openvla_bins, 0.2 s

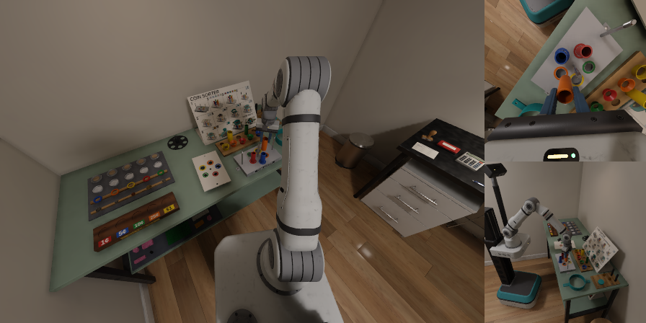R 126 -119 885, 0 63 77, -98 -16 13, 30. Base. Camera 748, 0 -64 -77

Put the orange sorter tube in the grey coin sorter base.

134 141 133 128 134 136 61 128 128 128
